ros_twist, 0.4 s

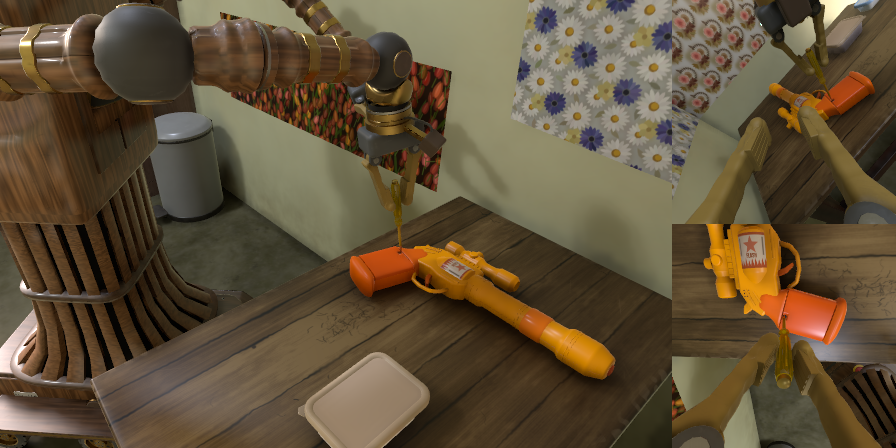R 620 -126 148, 14 0 -99, -89 -43 -12, 12. L 616 58 204, 35 -90 -24, -88 -23 -41, 28. Camera 570 -762 521, -6 83 -55, 100 6 -1

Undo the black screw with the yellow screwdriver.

right_twist: {linear: {x: -0.004, y: 0.004, z: -0.001}, angular: {x: -0.21, y: -0.01, z: 1.80}}
right_gripper: {position: 0.000}
left_twist: {linear: {x: 0.000, y: 0.000, z: 0.000}, angular: {x: 0.00, y: 0.00, z: 0.00}}
left_gripper: {position: 0.028}
